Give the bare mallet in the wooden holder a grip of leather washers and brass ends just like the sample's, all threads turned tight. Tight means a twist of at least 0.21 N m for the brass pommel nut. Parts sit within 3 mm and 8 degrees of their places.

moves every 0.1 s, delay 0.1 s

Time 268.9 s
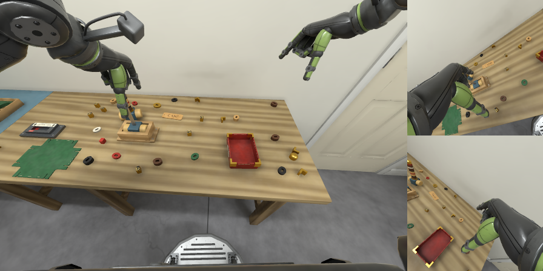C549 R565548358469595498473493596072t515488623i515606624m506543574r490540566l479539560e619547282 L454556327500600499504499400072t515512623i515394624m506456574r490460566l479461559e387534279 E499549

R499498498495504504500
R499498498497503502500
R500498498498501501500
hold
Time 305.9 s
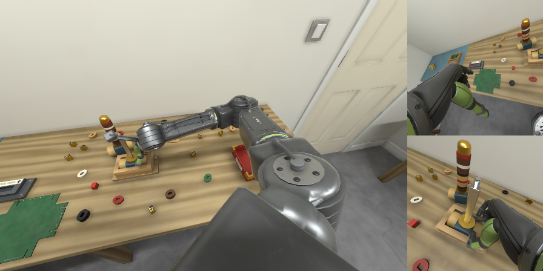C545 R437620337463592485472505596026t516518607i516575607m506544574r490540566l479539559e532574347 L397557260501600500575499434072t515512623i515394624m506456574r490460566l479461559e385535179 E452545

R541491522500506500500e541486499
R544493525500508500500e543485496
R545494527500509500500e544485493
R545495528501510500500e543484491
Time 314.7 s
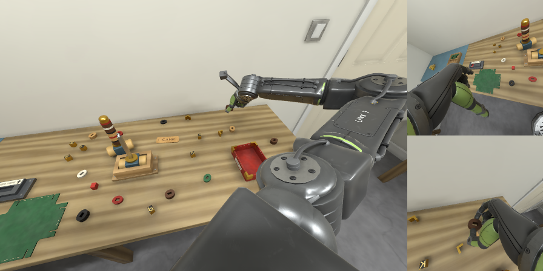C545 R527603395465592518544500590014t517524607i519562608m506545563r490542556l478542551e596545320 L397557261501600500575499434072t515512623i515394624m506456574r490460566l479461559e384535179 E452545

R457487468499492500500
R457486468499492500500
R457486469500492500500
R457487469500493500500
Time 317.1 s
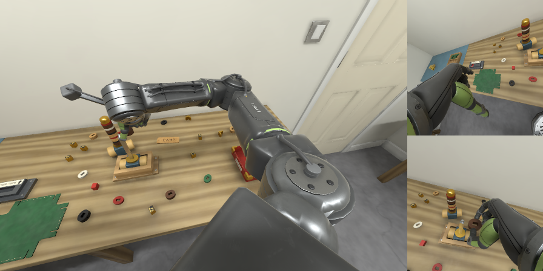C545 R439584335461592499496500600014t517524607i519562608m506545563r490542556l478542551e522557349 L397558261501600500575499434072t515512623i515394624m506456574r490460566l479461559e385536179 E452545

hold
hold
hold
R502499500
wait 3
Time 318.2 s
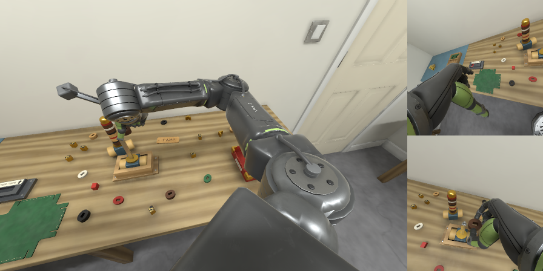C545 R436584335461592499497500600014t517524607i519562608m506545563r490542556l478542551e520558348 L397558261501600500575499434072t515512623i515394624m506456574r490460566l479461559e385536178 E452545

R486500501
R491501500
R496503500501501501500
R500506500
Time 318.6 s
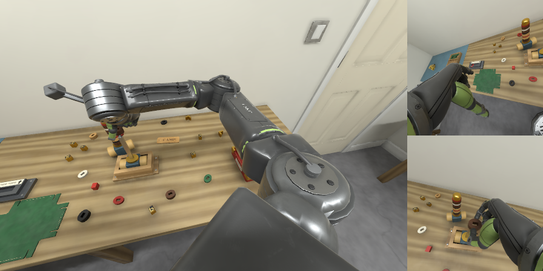C545 R430585336461592500500500600014t517524607i519562608m506545563r490542556l478542551e514558347 L397558260501600500575499434072t515512623i515394624m506456574r490460566l479461559e385536179 E452545

R501508499500500500500
R501509499
R501513500
R501517500
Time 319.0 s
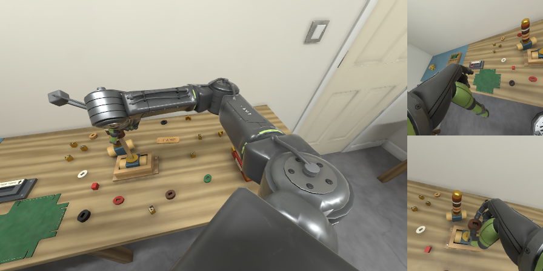C545 R430589336461592500500500600014t517524607i519562608m506545563r490542556l478542551e514560347 L397558260501600500575499434072t515512623i515394624m506456574r490460566l479461559e385536178 E452545

R501522500
R501526500e504512500
R501528500e504511500
R502530500e504514499
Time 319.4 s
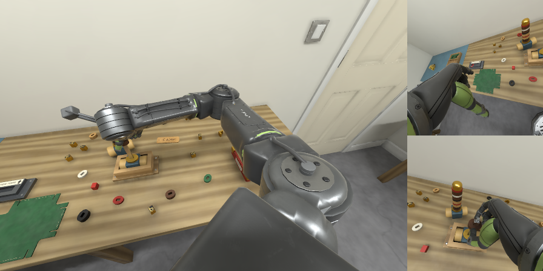C545 R430599336461592500500500600014t517524607i519562608m506545563r490542556l478542551e515564346 L397558260501600500575499434072t515512623i515394624m506456574r490460566l479461559e385535179 E452545

R501529500e503515498
R501529499e503514498
R501526499e502512498
R501521500e501510498
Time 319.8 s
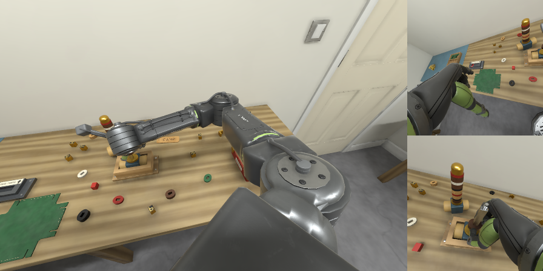C545 R430612336461592500500500600014t517524607i519562608m506545563r490542556l478542551e516570346 L397558261501600500575499434072t515512623i515394624m506456574r490460566l479461559e385535179 E452545

R501514499
R501506499
R501502499
R501500500
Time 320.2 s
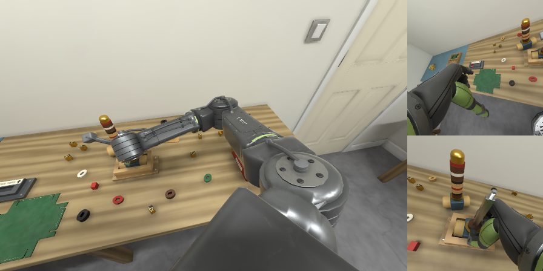C545 R430617336461592500500500600014t517524607i519562608m506545563r490542556l478542551e516573345 L397557260501600500575499434072t515512623i515394624m506456574r490460566l479461559e385535179 E452545

hold
hold
Rt499502499i500493497r500501500
Rt500501499i500498499
Rt500499500i500501500r500499500
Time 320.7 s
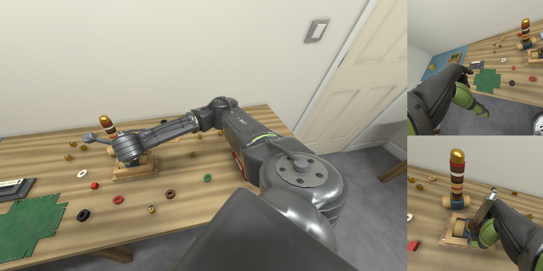C545 R430618336461592500500500600015t517524607i518562608m506545563r490542556l478542551e517573345 L397557260501600500575499434072t515512623i515394624m506456574r490460566l479461559e385535179 E452545

Rt500496500i501503500r500499500
Rt499495500i500505500
Rt496490504i498516498m500499505r500500503l500498504
Rt499494502i498513499m500500506r500499504l500499503
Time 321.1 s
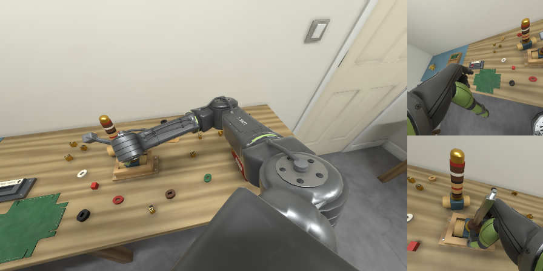C545 R430618336461592500500500600020t516520607i518565609m506545563r490542556l478542551e517573345 L397557260501600500575499434072t515512623i515394624m506456574r490460566l479461559e385535179 E452545

Rt500499499m500500506r500499507l501498506
Ri499501500m500500506
Rt501502498m500499505r500500504l501499504
hold
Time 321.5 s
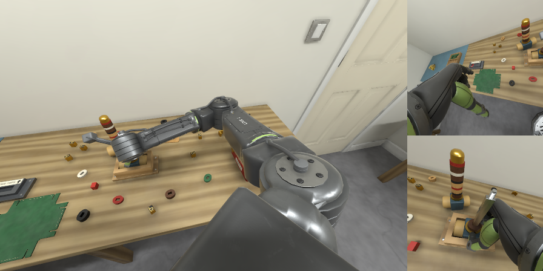C545 R430618336461592500500500600030t515515608i516578608m506544571r490540563l479539557e517573345 L397557260501600500575499434072t515512623i515394624m506456574r490460566l479461559e385535179 E452545

Rr500500502
Rl500500501
R502498499 L500500498
R508497500 L495504491502500498500
R514496501 L489509482504500496500
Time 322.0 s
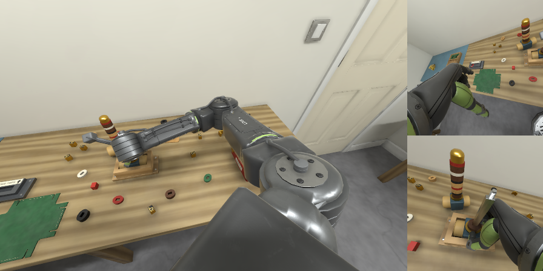C545 R430617336461592500500500600029t516516607i516578608m506543574r490541566l479539559e517573345 L397558260501600500575499434072t515512623i515394624m506456574r490460566l479461559e385535178 E452545

R519494505500502500500 L484514473506500495500
R522491513500504500500 L481517467508500494500
R520490524500507500500 L478519465509500492500
R517492533500509500500e518490504 L477520464509500492500
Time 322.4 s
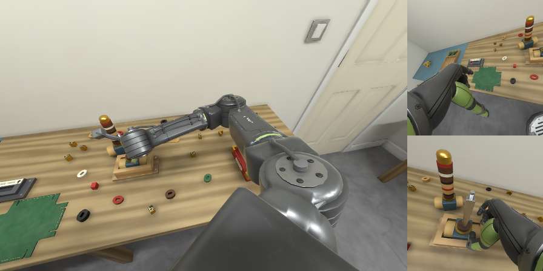C545 R438615339461592502503500600029t516516607i516578608m506543574r490541566l479539560e524572347 L390564250508599509575500434072t515512623i515394624m506456574r490460566l479461559e388544160 E452545

R512495541500510500500 L477521464509500492500
R509498547500512500500 L477521465509500492500
R506500549500512500500 L479518469508500493500
R504502549500512500500 L483515474507500495500
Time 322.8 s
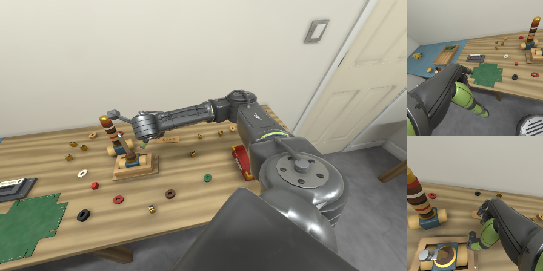C545 R443613357462592507519500598029t516516607i516578608m506543574r490541566l479539560e530569348 L380573235520595522575499434072t515512623i515394624m506456574r490460566l479461559e402551136 E452545

R503504548500512500500e495498500 L489510482504500497500
R502506547501512500500e491498500 L494506488502500498500
R501507547501512501500e487501499 L497502494
R501509547501512501500e483503498
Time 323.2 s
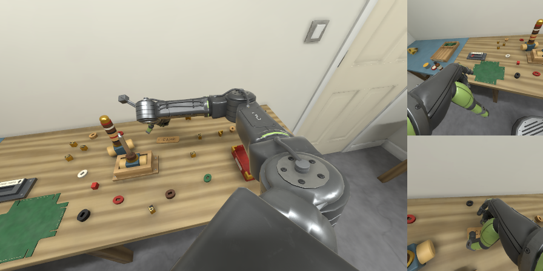C545 R444615379464592514536500593029t516516607i516578608m506543574r490541566l479539560e528569348 L375578227526592529575500434072t515512623i515394624m506456574r490460566l479461559e411551128 E452545

R501512546501512500500
R501516543500512500500
R500518536500511500500 L502499500
R500519529501509500500
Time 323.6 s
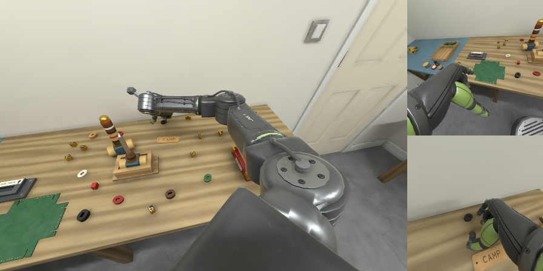C545 R444621399467592520553500585029t516516607i516578608m506543574r490541566l479539560e520570347 L374579226526592529575500434072t515512623i515394624m506456574r490460566l479461559e411551128 E452545

R500517520501506500500
R500514512501504500500
R500510506
R500506503501501501500
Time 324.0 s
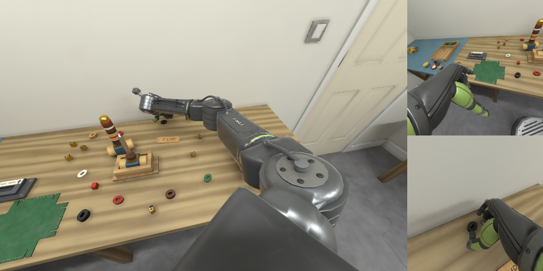C545 R444629409469592523561500579029t516516607i516578608m506543574r490541566l479539560e511573343 L375579226526592529575500434072t515512623i515394624m506456574r490460566l479461559e411551128 E452545

hold
R501500499500501500500
hold
hold
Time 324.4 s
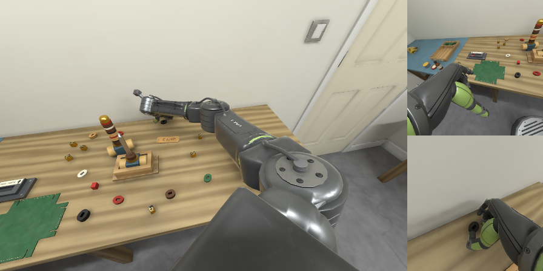C545 R443631410469592524562500578029t516516607i516578608m506543574r490541566l479539560e509574343 L375579226526592529575500434072t515512623i515394624m506456574r490460566l479461559e411551128 E452545

R501499500
hold
L502498500
L503498500
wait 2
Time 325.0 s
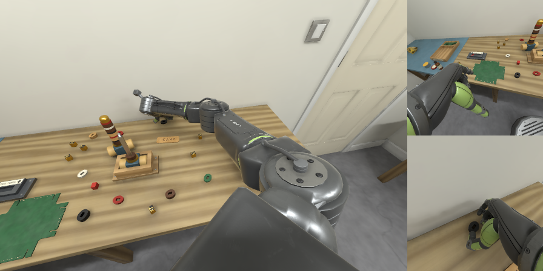C545 R443631410470592524562500578029t516516607i516578608m506543574r490541566l479539560e509574342 L375578226526592529575500434072t515512623i515394624m506456574r490460566l479461559e411551128 E452545

hold
R501502500
R501506500
R502510499
R502511499500499500500
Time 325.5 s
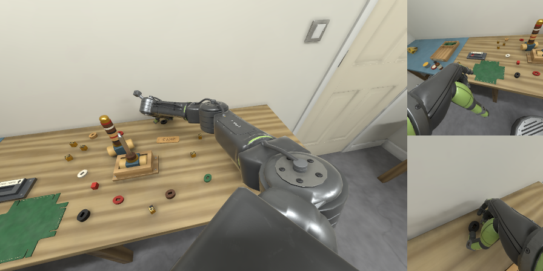C545 R443632410470592524562500578029t516516607i516578608m506543574r490541566l479539560e509575342 L375578226526592529575500434072t515512623i515394624m506456574r490460566l479461559e411551128 E452545

R501511500
R501510500
R501507500
R502503500
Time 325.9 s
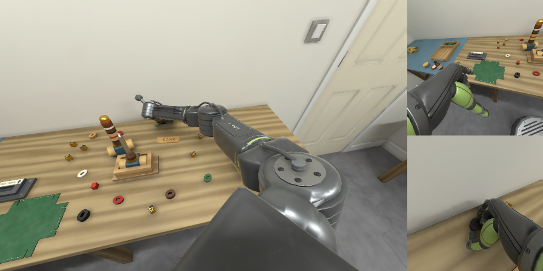C545 R443637410470592524562500579029t516516607i516578608m506543574r490541566l479539560e508577341 L375578226526592529575500434072t515512623i515394624m506456574r490460566l479461559e411551128 E452545

R502501499
hold
hold
Rt499499500
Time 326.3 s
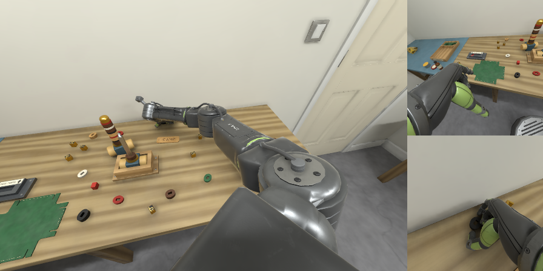C545 R443638410469592524562500579029t517516607i516578608m506543574r490541566l479539560e508578341 L375578226526592529575500434072t515512623i515394624m506456574r490460566l479461559e411551128 E452545

Rt500505500i501495500
hold
Ri501495500
Rt500503500i500495500
Ri500495500
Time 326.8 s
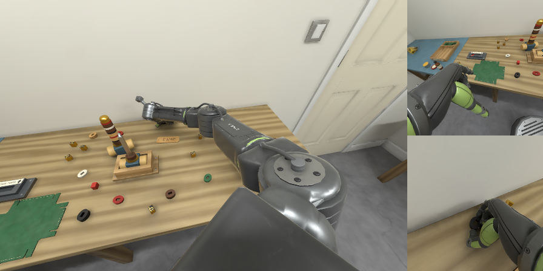C545 R443638410469592524562500579022t517521607i517572608m506543574r490541566l479539560e508578341 L375578226526592529575500434072t515512623i515394624m506456574r490460566l479461559e411551128 E452545

Rt500502500i500495500
R501500501t499498500i500499500
Rt499501499i500498499m500500499r500500499l500500499
Rt500505499i501495498m500500497r500500497l501500497
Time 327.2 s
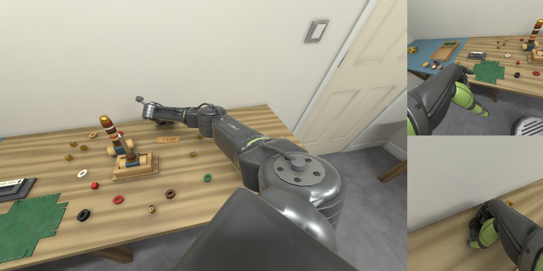C545 R444638410470592524562500579020t517520606i517568608m506543574r490541566l479539560e508578341 L375578226526592529575500434072t515512623i515394624m506456574r490460566l479461559e411551128 E452545

Rt500507498i501494497
Rm500500497r500500497l501501497
Rt500508498i501492497m500500497r500500497l501500497
R501498500t500505499i501494499m500500497r500500497l500500498
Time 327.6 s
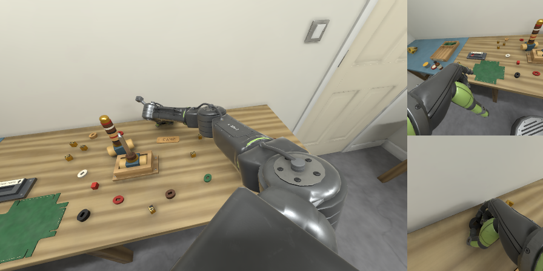C545 R443638410469592524562500579017t517523606i517568607m506543570r490541562l479539556e507578341 L375578226526592529575500434072t515512623i515394624m506456574r490460566l479461559e411551128 E452545

R501493499t500503499m500500497r500500497l500500498
R500486497500499500500i501495499m500500497r500500497l500500498
R498476492500497501500t499502499m500500497r500501498l500501498e512487508
R496468486500494501500m500501498
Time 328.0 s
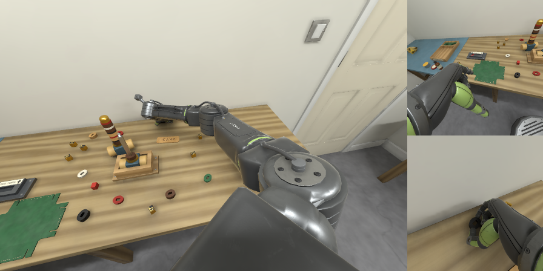C545 R443635409469592524561500579017t518524607i517568608m506543566r491540559l479539553e509577341 L375578226526592529575500434072t515512623i515394624m506456574r490460566l479461559e411551127 E452545

R494462478500492500500r499501499l500501500
R492459472500490500500t500503498i501494498r499501499l500501500
R490459468500489500500t500504498i501493497m500501499l500501499
R489461465499489500500t500505498r500501499
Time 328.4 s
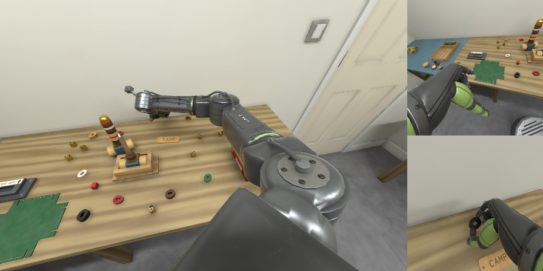C545 R440618398466592520550500587017t518524607i517568608m506544564r490542558l479541552e516570346 L375578226526592529575500434072t515512623i515394624m506456574r490460566l479461559e411551128 E452545

R487463463499488500500i501492497r500501498l500501499e505484504
R487464462500488500500t499506497i501491496m500500499e502484503
R487466461500488500500e499485502
R487467460499489500500
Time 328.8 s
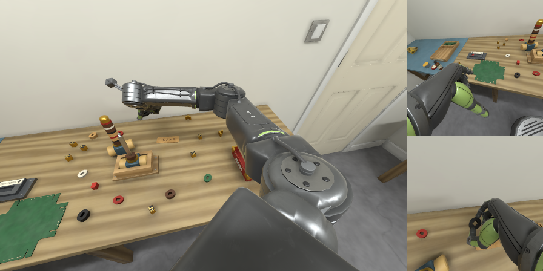C545 R434602382463592514534499594017t518524607i517568608m506545563r490543556l478542551e520564348 L375579226526592529575500434072t515512623i515394624m506456574r490460566l479461559e411551128 E452545

R487468459499489500500
R487468459500488500500
R486469459500488500500
R486470459499489500500t499505498i501492497
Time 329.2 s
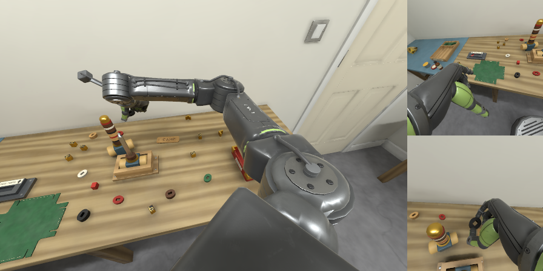C545 R428588363462592507517499599017t517524607i517568608m506545563r490543556l478542551e517559348 L375578226526592529575500434072t515512623i515394624m506456574r490460566l479461559e411551128 E452545

R487470458499489500500t499502498i501495498e483486496
R487471457500489500500t499501499m500500501r500500501e483484495 Le499501501
R486472457500488500500l501499501e481485494
R486474456500488500500m500500502r500500501e478488492
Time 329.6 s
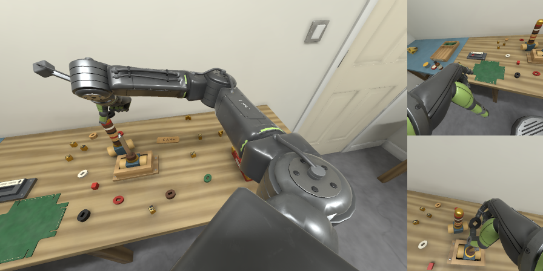C545 R422576344461592501500499600018t517524607i517568608m506545563r490543556l478542551e510553346 L375579226526592529575500434072t515512623i515394624m506456574r490460566l479461559e411551128 E452545

R486474456500489500500r500500501e476486490
R486478457499489500500e477485489
R487483459499490500500e481485490
R489487464500492501500e484482490
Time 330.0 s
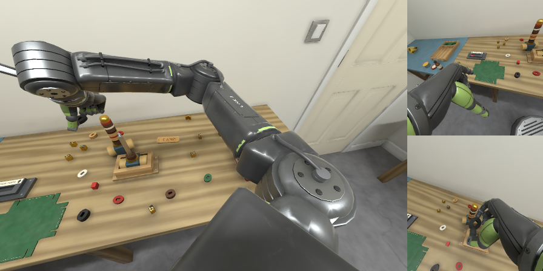C545 R415566325462592494483500599018t517523607i517568608m506545565r490542558l479541552e500547342 L375578226526592529575500434072t515512623i515394624m506456574r490460566l479461559e411551128 E452545

R492494472500494501500e487486491
R495499479500496500500
R497501487
R499501494499499500500
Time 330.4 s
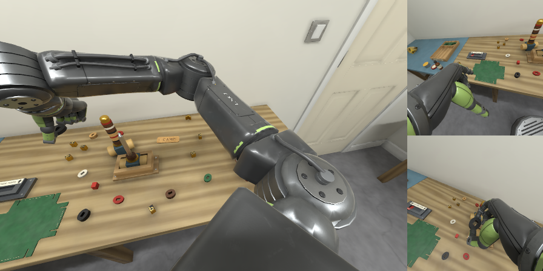C545 R411564313462592491475499597018t517523607i517568608m506545565r490542558l479541552e494541338 L375579226526592529575500434072t515512623i515394624m506456574r490460566l479461559e411551128 E452545

R500501498
hold
hold
hold
B500501498
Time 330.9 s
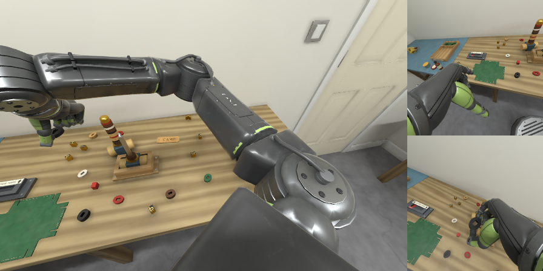C545 R411565312462592490475500597018t517523607i517568608m506545565r490542558l479541552e493542338 L375578226526592529575500434072t515512623i515394624m506456574r490460566l479461559e411551128 E452545

B500505493
B500510484
B500516476
B501521468
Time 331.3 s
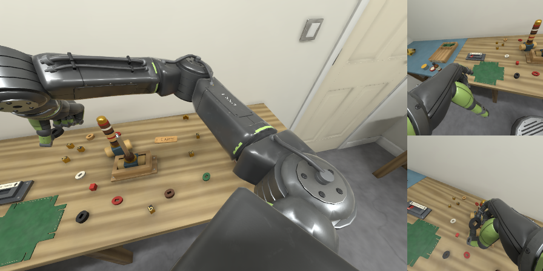C545 R411565312462592490475500597018t517523607i517568608m506545565r490542558l479541552e492542337 L375578226526592529575500434072t515512623i515394624m506456574r490460566l479461559e412551127 E452545

B501525460
B501530453
B502534447
B503538441
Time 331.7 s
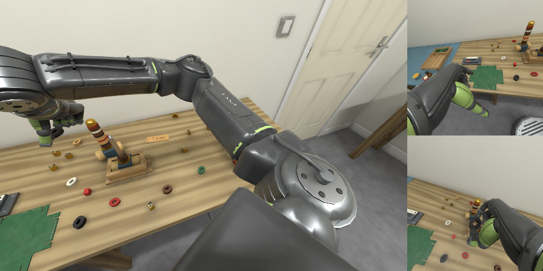C545 R411565312462592490475500597018t517523607i517568608m506545565r490542558l479541552e492542338 L375578226526592529575500434072t515512623i515394624m506456574r490460566l479461559e414551127 E452545

B503541435
B503544430
B503547427
B503549423
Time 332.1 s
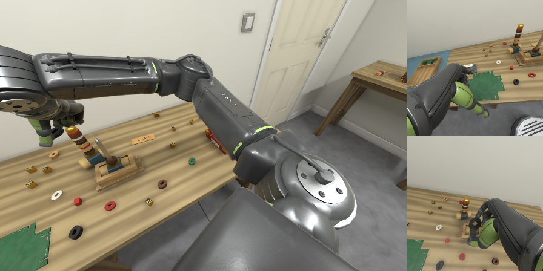C545 R411565312462592490475500597018t517523607i517568608m506545565r490542558l479541552e491542339 L375578226526592529575500434072t515512623i515394624m506456574r490460566l479461559e415551127 E452545

B504550421
L501499501 B504551419
B504552419
R501500501 B504552419
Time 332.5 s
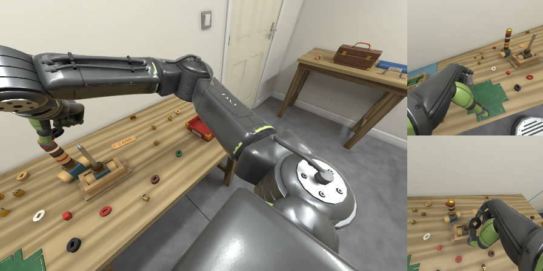C545 R411565312462592490475500597018t517523607i517568608m506545565r490542558l479541552e491542340 L375579226526592529575500434072t515512623i515394624m506456574r490460566l479461559e416551128 E452545

B504551420
B504550421
B504549424
B503546427
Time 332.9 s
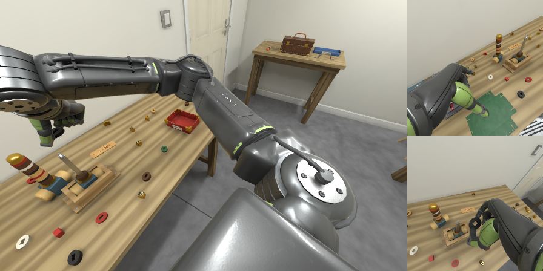C545 R411565312462592490475500597018t517523607i517568608m506545565r490542558l479541552e492542340 L375579227526592529575500434072t515512623i515394624m506456574r490460566l479461559e416551128 E452545

B503543431
B503540437
B502537442
Rt500502498i500496499l500500501 B501533448
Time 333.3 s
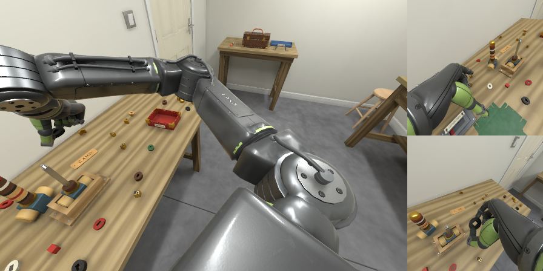C545 R411565312462592490475500597018t517523607i517568608m506545565r490542558l479541552e493542339 L375579227526592529575500434072t515512623i515394624m506456574r490460566l479461559e415551128 E452545

B501529455
B501524463
B501519470
B500514478
